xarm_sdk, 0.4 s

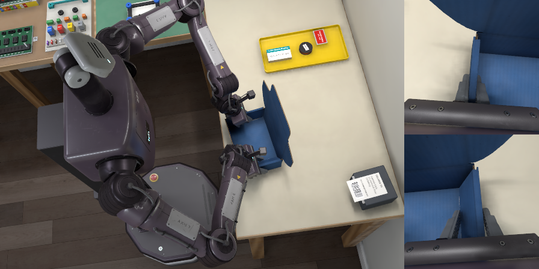R 462 -53 35, 50 6 -86, 11 -99 0, 40. L 447 150 29, 41 5 -91, 11 -99 0, 9. Base. Camera 380 -557 1561, -7 40 -91, 98 -13 -14
right.set_servo_cartesian([462.2, -53.2, 34.9, -179.8, -30.1, 6.0])
right.set_gripper_position(309)
left.set_servo_cartesian([446.6, 150.5, 28.9, -179.8, -24.1, 6.4])
left.set_gripper_position(67)
base.move(0.0, 0.0, 0.0)

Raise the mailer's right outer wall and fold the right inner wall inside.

right.set_servo_cartesian([464.8, -61.3, 29.0, -180.0, -30.0, 6.0])
right.set_gripper_position(14)
left.set_servo_cartesian([446.5, 150.2, 19.3, -179.9, -23.9, 6.5])
left.set_gripper_position(1)
base.move(0.2, 0.0, 0.0)
